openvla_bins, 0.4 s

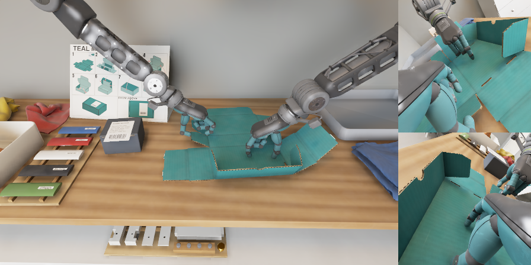R 195 69 711, 1 84 54, -99 -5 9, 40, tips 14 8 124, 15 82 125, 6 44 75, -10 40 66. L -1 12 770, 15 84 53, -98 6 19, 31, tips 17 -15 107, 16 -77 108, 6 -44 75, -10 -40 66. Base. Camera 471, -1 -83 -55

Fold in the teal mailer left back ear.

128 128 128 128 128 128 103 128 130 128 128 128 128 128 128 128 128 128 128 156 111 119 128 127 127 67 128 127 128 128 128 128 128 128 128 128 128 128 128 128 128
